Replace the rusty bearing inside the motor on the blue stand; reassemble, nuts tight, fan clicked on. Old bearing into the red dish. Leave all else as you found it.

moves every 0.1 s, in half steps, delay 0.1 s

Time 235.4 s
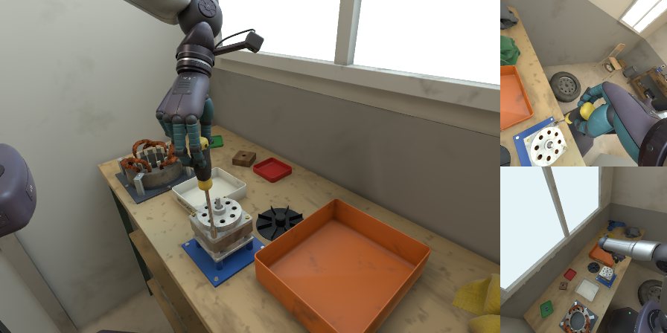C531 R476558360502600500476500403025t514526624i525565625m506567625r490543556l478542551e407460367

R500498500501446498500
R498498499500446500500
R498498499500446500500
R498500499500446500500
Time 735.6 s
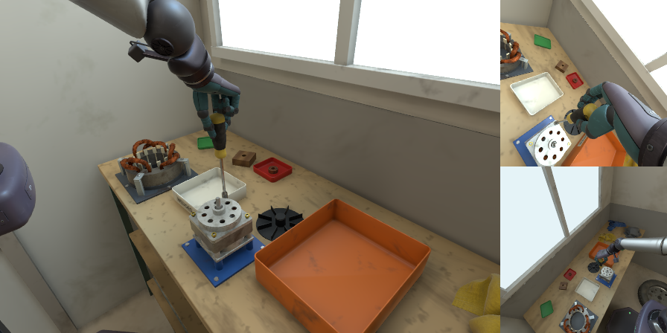C531 R479560392499600500543500591022t511528623i524563624m506566625r490543555l478542551e403457341

R499496497500542500500
R499496497498540499500
R498498499500494500500t514534486m500479491
hold
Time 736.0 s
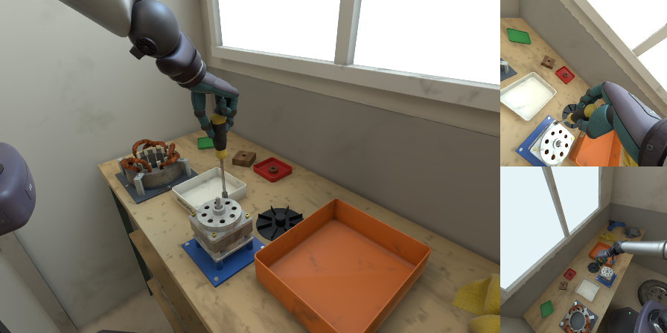C531 R479560392500600500565500576021t509528623i524561624m506567626r490543555l478542551e398455344

hold
hold
Rt513534485m497479490
R496498498500498500500
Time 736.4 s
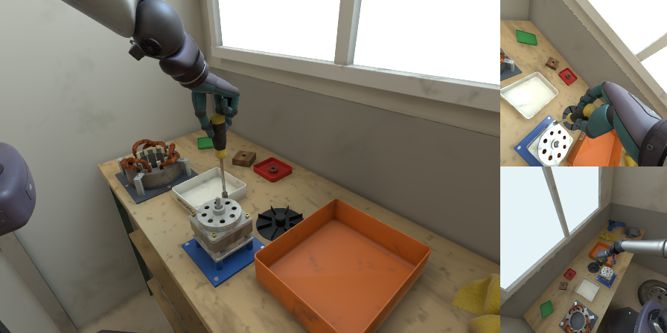C531 R479560392500600500557500582021t513528624i524562624m508566625r490543555l478542551e400455343

R499498497500490500500
R500498496500478500500
R502498496500470500500t514534485
R502496496500468500500
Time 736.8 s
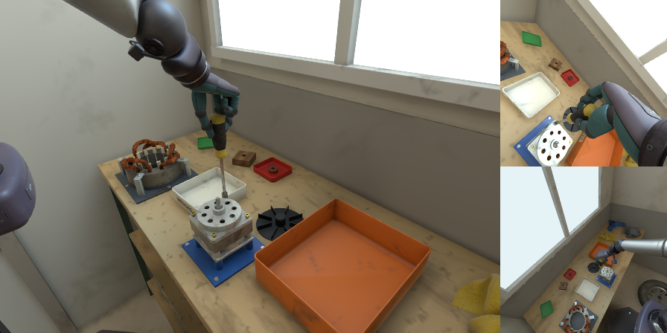C531 R479560392500600500551500586021t514528624i524562624m505566625r490543555l478542551e401456342

R499496497500476500500
R499496497
Rt509536485i497484495m500479491
hold
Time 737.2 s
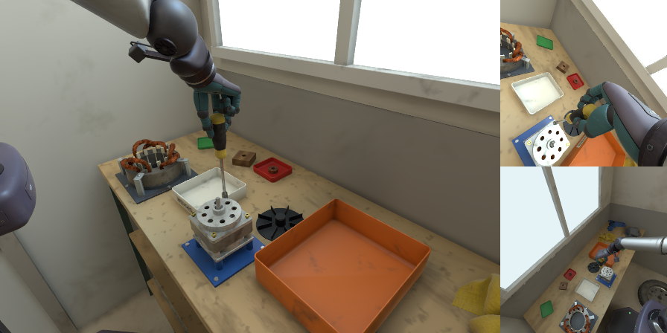C531 R479560392500600500539500592020t518528624i524562624m505565625r490543555l478542551e404458340

Rt507535485i497483494
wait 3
Rt506535485m500478490
R499496497
hold
hold
Rt505535485i497484494
hold
hold
Rt503526491i498489496m500484493
Rt501508498i499497499m500495498
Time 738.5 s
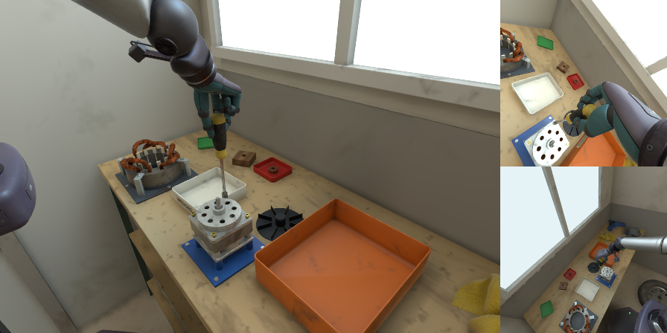C531 R479559392500600500539500592020t518528624i524562625m506565626r490543555l478542551e404458340

Rt500499500i500501500m500501500
Rt501497500i500504500m500503500
Rt501496500i500505500m500505500
Rt499492500i499510500m500508499r500499502l500499501
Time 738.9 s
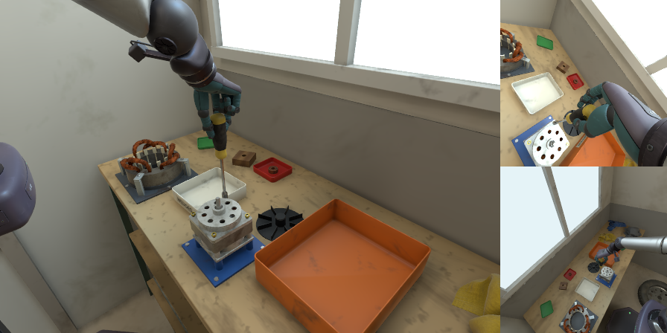C531 R479559392500600500539500592025t517526625i524564625m506567626r490543555l478542551e404458340

Rt498495500i500508500m500506499r500498506l501498505
Ri500504500m500502499r500498504l500499504
Rt498500500r500498507l500499503
Rt499501500l501498503
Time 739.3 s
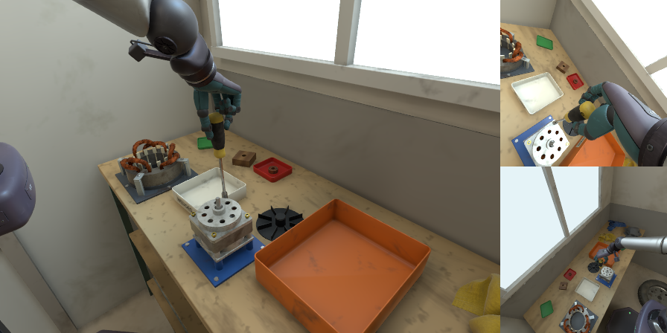C531 R480559392500600500539500592039t516520625i524573625m506574625r490542559l478540554e404458340

Rr500499505
Rr500500502l501499503
Rr500500501
hold
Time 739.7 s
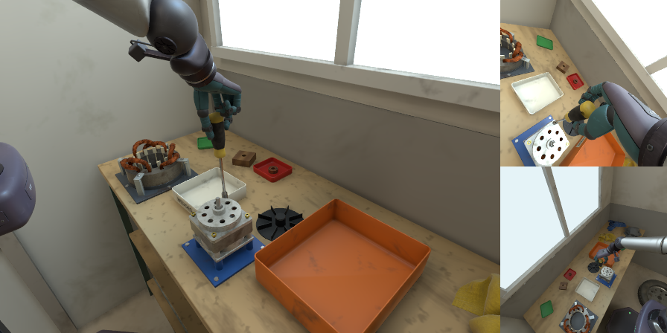C531 R479559392500600500539500592037t515521625i524573625m506573625r490540565l479538558e404458340

Rl500501501
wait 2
Rt500505500i500495500m501496500
hold
Rt500505500i500495500m500496500
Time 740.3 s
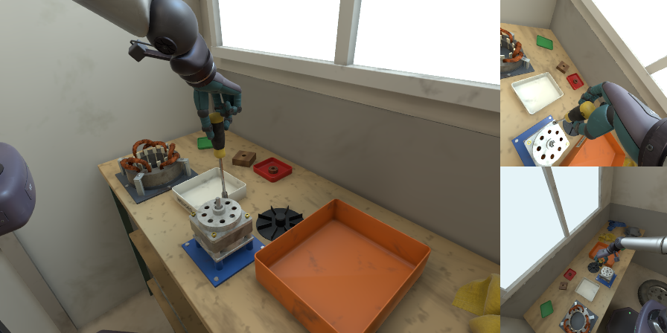C531 R479559392500600500539500592033t515523625i524570625m506571625r490540566l479539559e404458340

Rt500505500i500495500m500496500
Rt499500500i499500500m500496500
Rt500499500m500496501
Rm500498500
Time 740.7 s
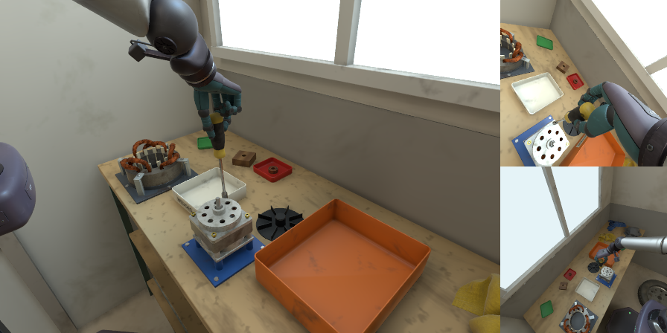C531 R479559392500600500539500592028t515524625i524568626m506567625r490540566l479539559e404458340

Rt501509498i500495499m500499499
Rt501516497i500492499m500497498r500500497l500500497
Rt501514497i500493499l501500497
Rt501513497i499493498m500495498r500500497
Ri498492498r500500497l501501497
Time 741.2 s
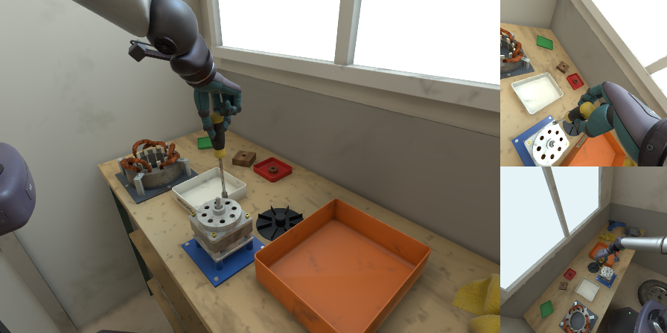C531 R479559392500600500539500592025t515527624i524568626m507566625r490540563l479539557e404458340

Rt501513497
Ri499492498r500500497
Rm499494498r500501497l500500498
Rt502514496l500500498
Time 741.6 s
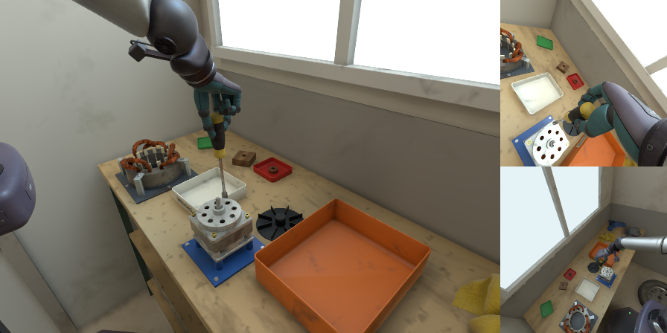C531 R479559392500600500539500592025t515527625i524568626m507566625r490540560l479540554e404458340

Ri499491498r500501498l500500498
Rt502515496r500501498l500501498
R498496499i498491498
R498492499m500494498r499501499
R498490499t503515496r499501499l500501499
R498486499t503516496
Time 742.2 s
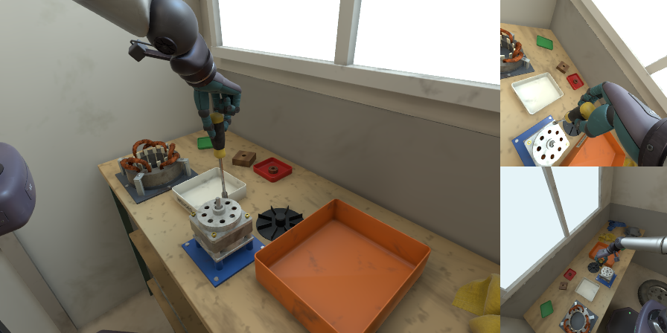C531 R479559392500600500539500592025t515527624i524568626m506566625r490541557l479541551e404458340

R496484498i499490498r500502499
R496484498i499490497
R496484498t502517495i499489497m500493497
Ri498489497
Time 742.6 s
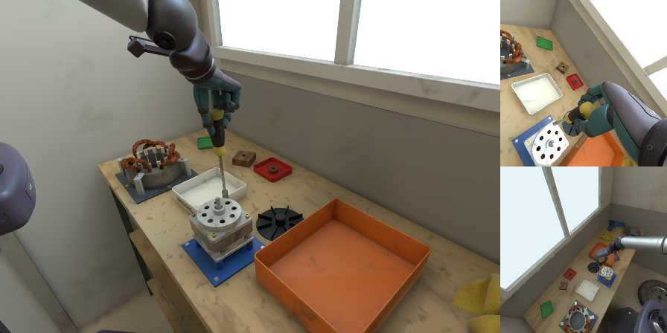C531 R479557392500600500539500592025t515527624i524568626m506566625r490543556l478542551e403457340

hold
hold
hold
R498472499500494500500
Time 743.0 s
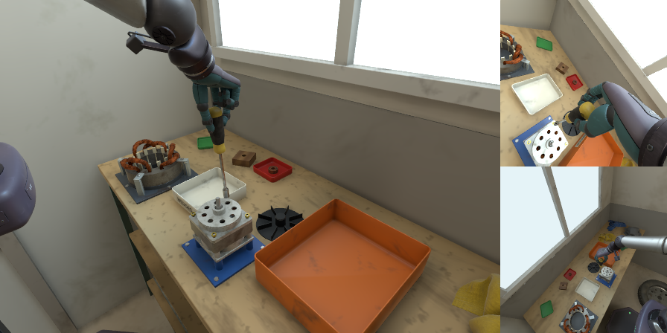C531 R479556392500600500539500592025t515527624i524567626m506565625r490543556l478542550e402457340

R498444495500486500500
R497412479500464500500
R493398453500440500500
R489418414500408500500
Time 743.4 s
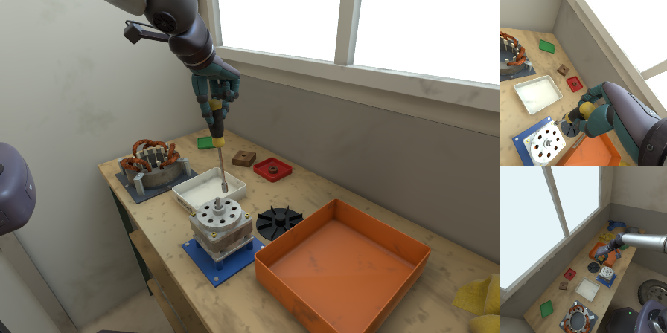C531 R479550391500600500534500594025t515527624i524567626m506565625r490543556l478542550e400456341

R485450374500382500500
R482480351500368500500
R483500349499368502500
R486522377499390502500
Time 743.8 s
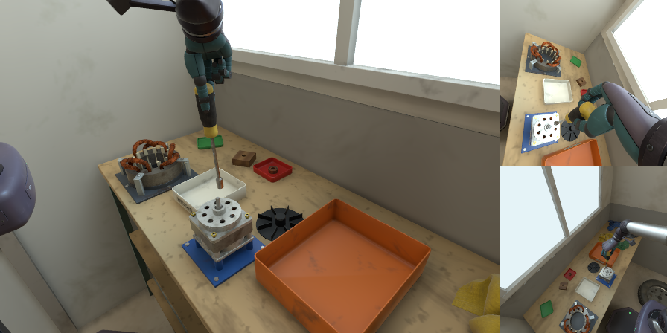C531 R478540377501600499482501598025t515527624i524567626m506565625r490543556l478542550e405459334

R488540415499418502500
R491548452499448502500
R495550478499468502500
R495546491499480502500
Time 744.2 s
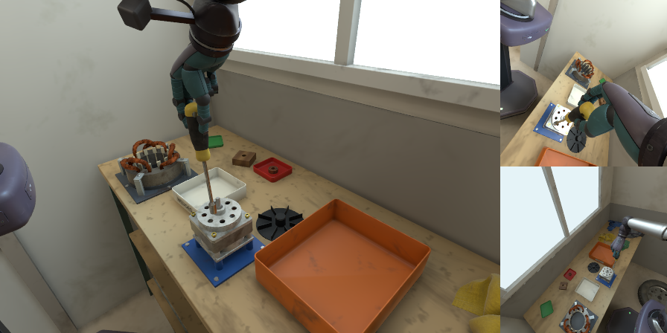C531 R476545361501600500437501578025t515527624i524567626m506565625r490543556l478542550e414466328

R496544498499486502500
R496542500500490500500
R496538500500490500500
R496528500
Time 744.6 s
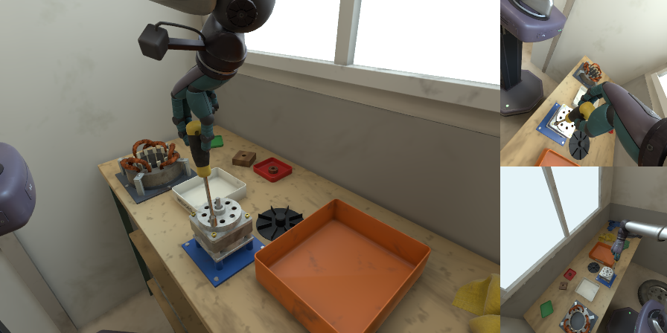C531 R476552360500600499430500572025t515527624i524567626m506565625r490543556l478542550e418469327

R498518499
R498508499
R498504499
hold
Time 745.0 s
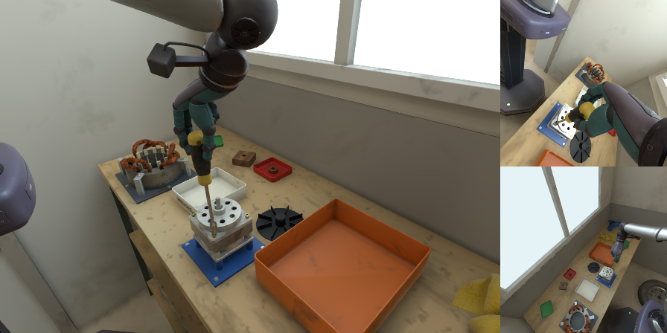C531 R476556360500600499428500570025t515527624i524567626m506565625r490543556l478542550e419471326

Rt501517495m500494498
hold
hold
hold
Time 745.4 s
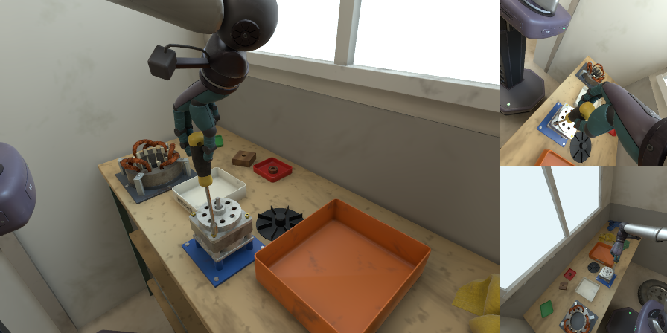C531 R476556360500600499428500570025t515527624i524567626m506566625r490543556l478542550e419471326

hold
R496498500
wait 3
R496498500
R494500499
R491502500
hold
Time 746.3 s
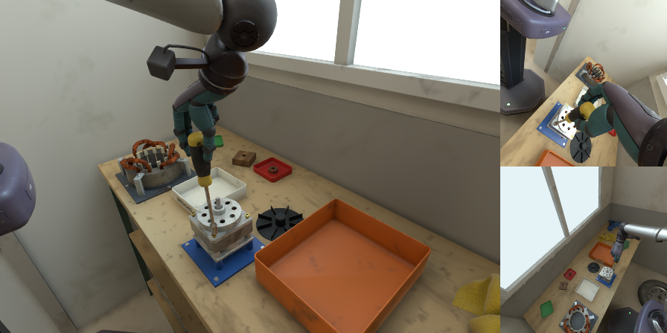C531 R476556360500600499428500570025t514527624i524567626m506566625r490543556l478542550e419471326

hold
R496500500
hold
R498502499
Rt503517496i498488497
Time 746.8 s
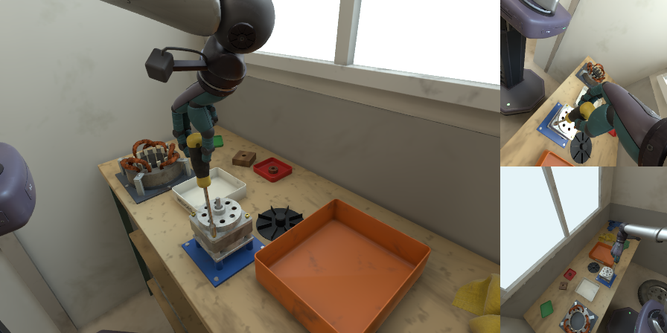C531 R475557360500600499428500570025t514527624i524567626m506566625r490543556l478542550e419471326

R496502498
R496502500
R496504500
R498498499
R498498499
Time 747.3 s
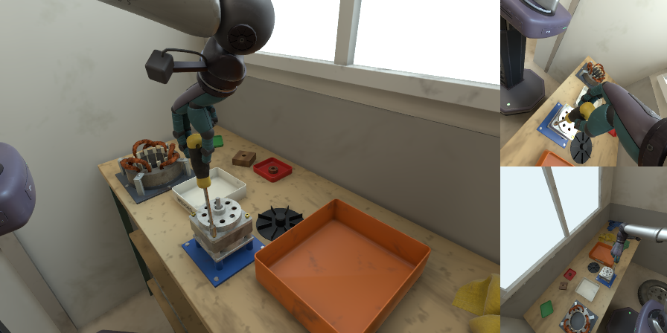C531 R475557360500600499428500570025t515527625i523567626m506565625r490543556l478542550e419471326

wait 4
Rt503519494i498487496m500493498
R497498501500506500500t503523492i498485495m500491497
R497498501500512500500t503524492
R496500500500520500500
R496500500501528498500
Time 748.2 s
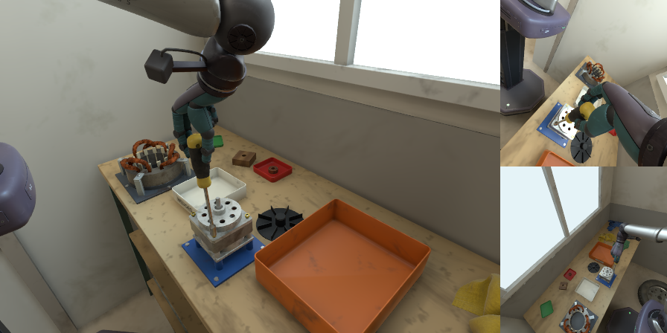C531 R475557360500600499430500571024t515527624i523567626m506565625r490543556l478542550e419471326

R496498500501538498500
R497498501500546500500
R497500501500550500500
R497500501500552500500
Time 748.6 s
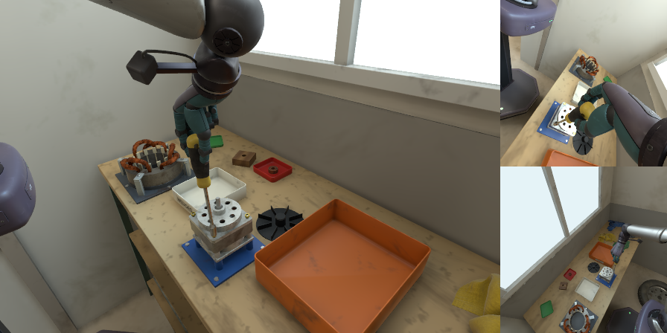C531 R475557360500600499443501582024t515527624i523567625m506565625r490543556l478542550e416468326

R497500503500552500500
R497500501500554500500
R497498501500554500500
R497498501501554498500
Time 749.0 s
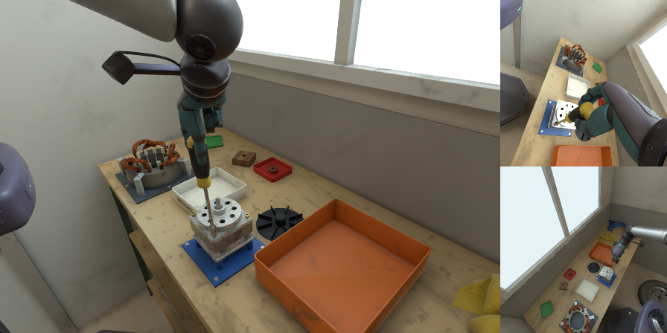C531 R475557361499600499467501594024t515527624i523567625m506565625r490543556l478542550e411465326

R497498501501554498500
R497500501501554498500
R497500501500554500500
R497500501500554500500
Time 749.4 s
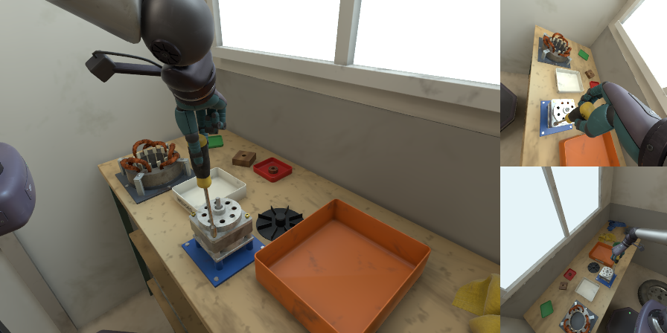C531 R475557361500600499495501600024t515527624i523567625m506565625r490543556l478542550e405461327

R497500501500554500500
R497500501500552500500
R497500501500542500500
R497500501500530500500
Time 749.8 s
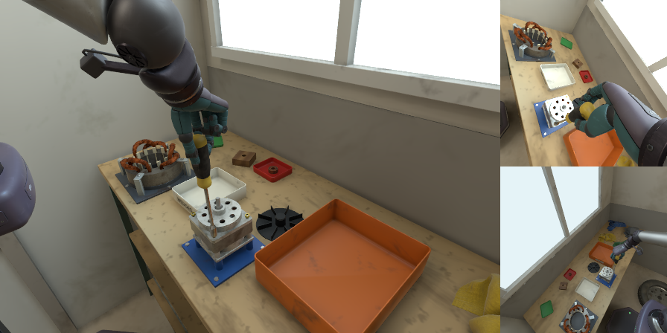C531 R475558361499600499523501597024t515527624i523567625m506565625r490543556l478542550e399458330

R498500499500512500500
R498498499500500500500
R498500499501492498500
R498500499501488498500
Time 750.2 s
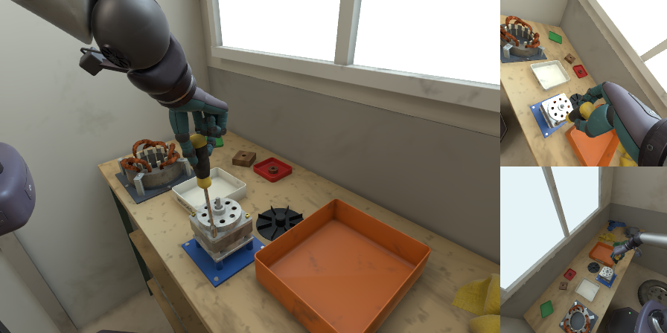C531 R475558361499600499534501594024t515527624i523567625m506565625r490543556l478542550e397456332

hold
R498498499500494500500
hold
hold
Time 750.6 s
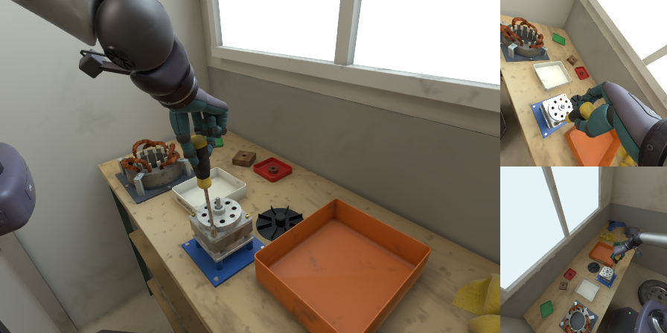C531 R475558361500600500529500596024t515527624i523567625m506565625r490543556l478542550e398457331

hold
Rt504522493
R500500500500504500500
R501502498500524500500t504520494i498486495m500493497
R503502499500550500500
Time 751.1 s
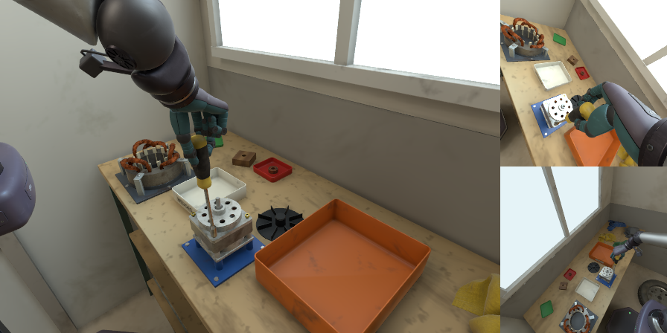C531 R475558361499600500529501596024t515527624i523567625m506565625r490543556l478542550e398457331

R501502498500588500500t503519495i498487496m500494498
R501502498500614500500
R499500497500620500500t502519495
R499500497498614499500
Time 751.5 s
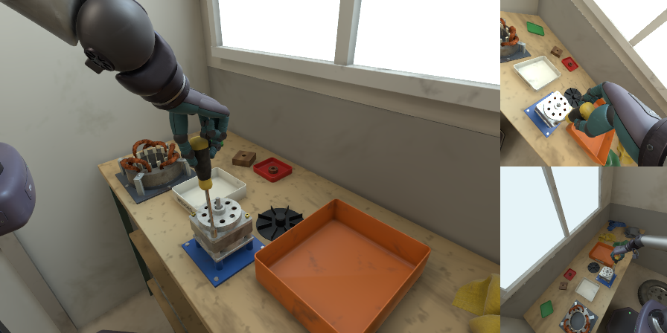C531 R476558361499600500560501580024t515527625i523567625m506565625r490543556l478542550e392454336

R499500497499602497500
R498498499499588497500
R500496500501574498500
R500496500501564498500
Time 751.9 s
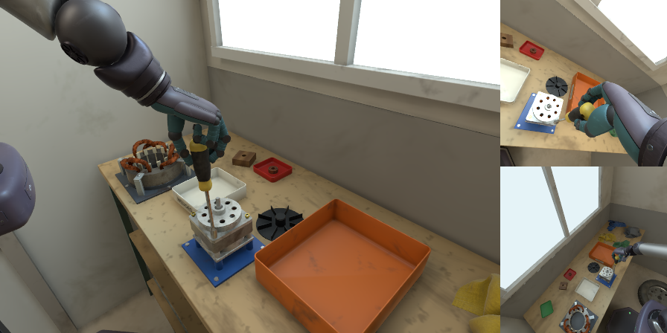C531 R476559361498600500593502536025t515527625i523567625m506565625r490543556l478542550e384451346

R502496501501558498500
R500496500501556498500
R500496500501556498500
R500496500501558498500
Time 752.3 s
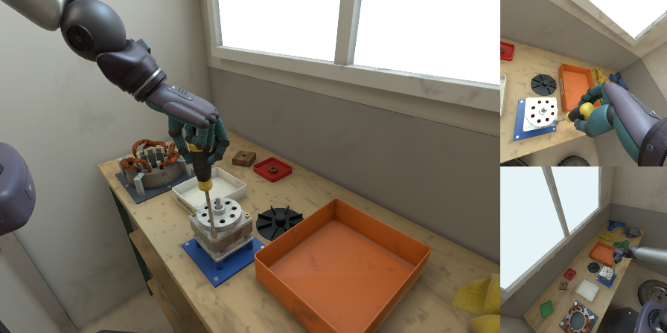C531 R476559361499600500600501508025t515527625i523567625m506565625r490543556l478542550e382450354

R500496500500562500500
R503496499498566499500
R503496499498570499500
R503496497499586497500
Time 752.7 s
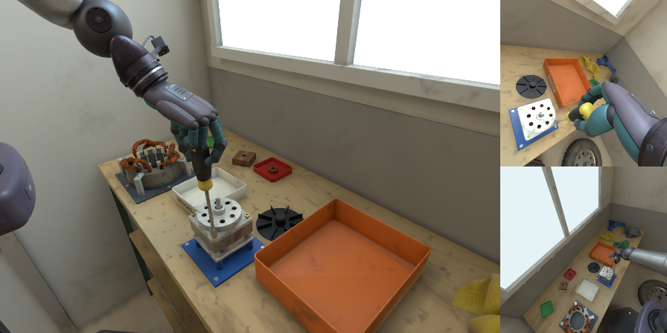C531 R476559361498600501597502474025t515527625i523567625m506565625r490543556l478542550e381450362

R502496496499610497500
R502496496499632497500
R501496498498646499500
R498496499498650499500
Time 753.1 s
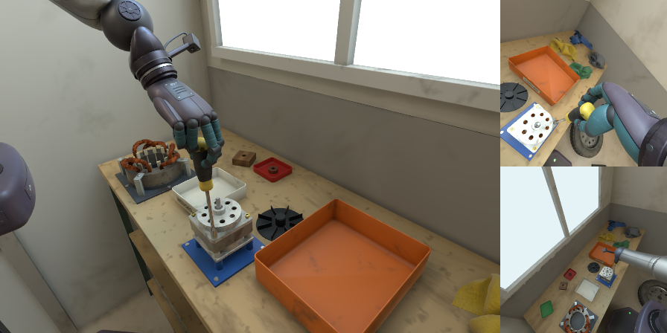C531 R476559361499600501572501431025t515527625i523567625m506565625r490543556l478542550e384453374

R498498499500652500500
R497498501500652500500
R496500498502654501500
R497500501501642503500
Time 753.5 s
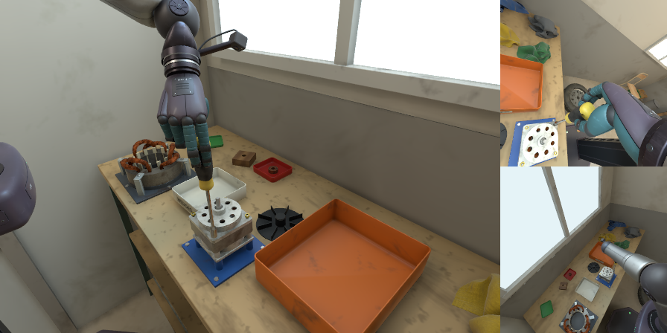C531 R476558360501600500502500400025t515527625i523567625m506565625r490543556l478542550e396462389

R497502501501622503500
R497502501501588503500
hold
hold
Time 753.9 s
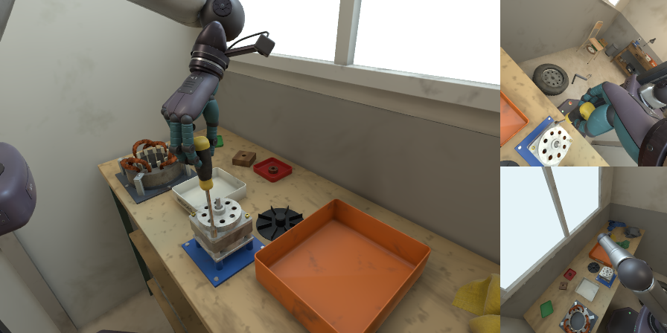C531 R476558360501600499440500420025t515527625i523567625m506565625r490543556l478542550e410472395

R499500497502510501500
R499500497
hold
Rt502517495i499488497
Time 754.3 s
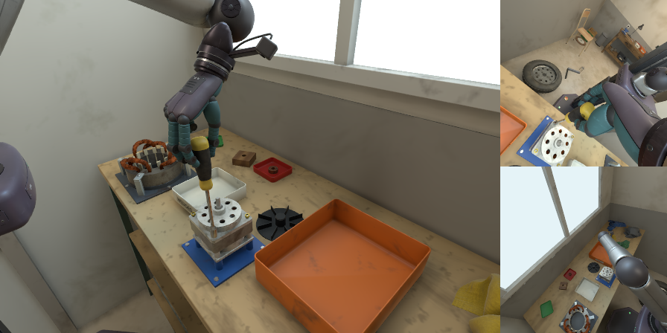C531 R476558361500600500431500427025t515527625i523567625m506565625r490543556l478542550e412474395

R498500499t501508498i499494499m500497499
Rt500499500i500501500m500501500
Rt500498500i499503500m500503500
Rt500496500i500505500m500505500
Rt500490500i500510500m500510500r500498502l500499502
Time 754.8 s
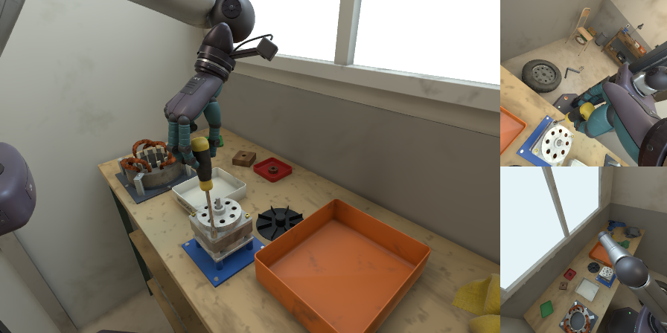C531 R476559361500600500431500428029t515524625i523569626m506567625r490543556l478542550e412474395

Rt500492500i500507500r500499504l500499503
Rt500495500i500504500r500498507l501498506
Rl500500504
Rt501501500r500500504l500500502
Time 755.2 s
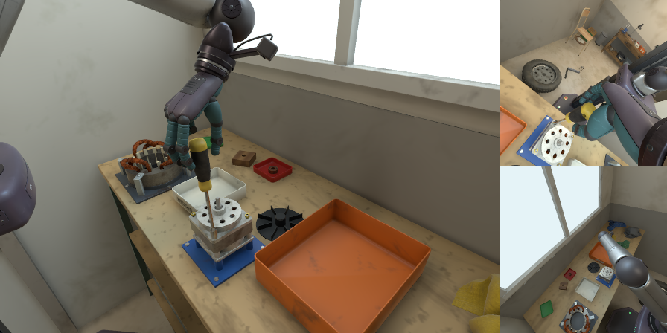C531 R476559361500600500431500428045t514517625i523577626m506577625r490541561l478540555e412474395

Rr500500502l500500502
R497498497503484499500r500500502
R497498497506460496500
R497498497511424496500r500499501l500500502
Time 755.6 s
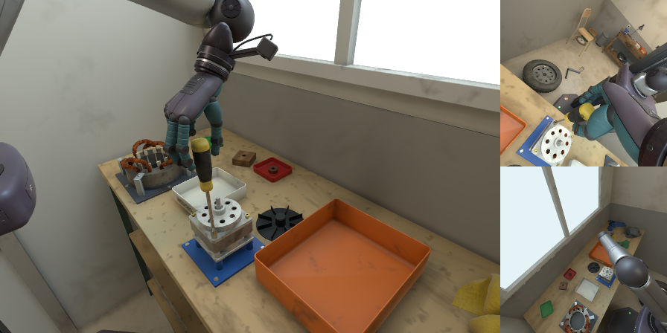C531 R476558360500600500433501426044t515517625i523577626m506577625r490541564l478540557e412474395

R497498497512390497500r500499501
R497498497512364499500e409424443
R498502499513350500500r500500501l501499501
R500502500513344501500
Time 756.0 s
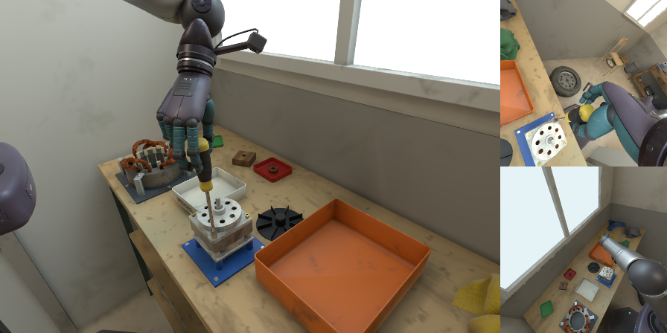C531 R476558360500600506472506404044t515517625i523577626m506577625r490540565l478540559e402465391

R502502501512342503500
R502500501510344507500
R502500501507350508500
R502498501507358508500
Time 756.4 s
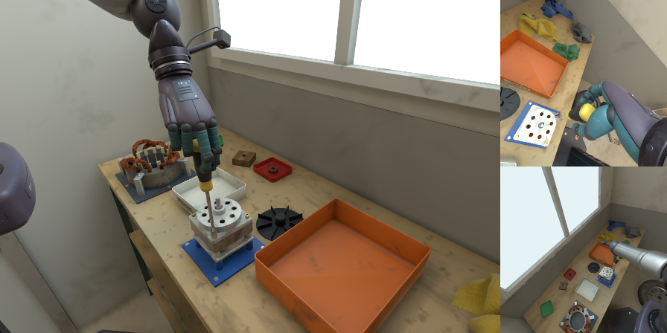C531 R476559361489599510558515420044t515517625i523577626m506577625r490540566l479539560e390455377

R502498501506370507500
R502496501504378506500
R502496501501384507500
R502498501499384506500
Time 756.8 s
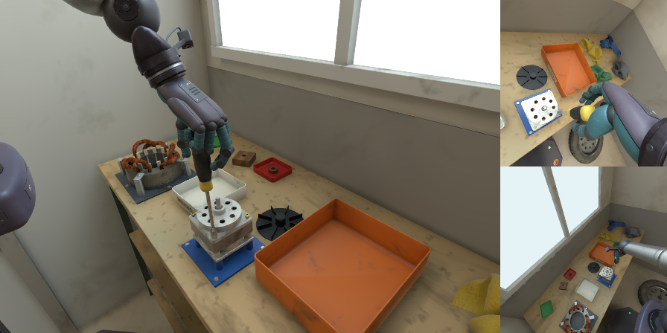C531 R476559361480598503594520474044t515517625i523577626m506577625r490540566l479539560e387452364

R502498501499382508500
R499498502497374507500
R498498504496364509500
R496498505494354508500
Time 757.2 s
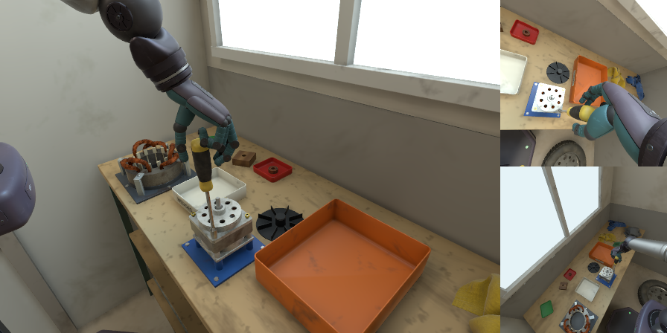C531 R476559361478597488591525533044t515517625i523577626m506577625r490540566l479539560e390452356

R495498506492348507500
R493500506491344505500
R491500505489342504500
R491500500488340501500
